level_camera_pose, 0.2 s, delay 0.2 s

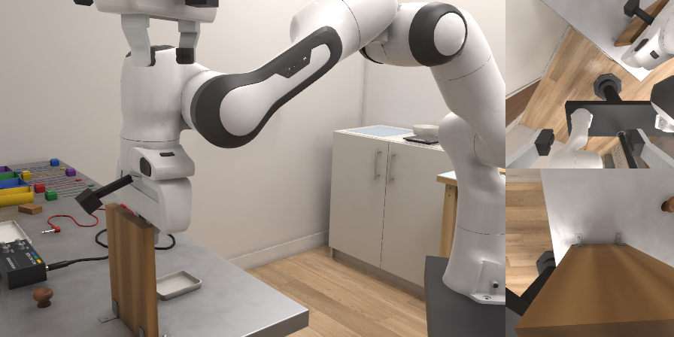R -162 279 722, -6 100 1, -58 -4 81, 6. L -89 2 517, 0 100 0, 29 0 96, 80. Camera 452, 0 23 97, 100 0 0
R459570431494600501442496581006 L478501379500600500529500596080

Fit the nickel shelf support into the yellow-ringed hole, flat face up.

R459570430494600500442496581020
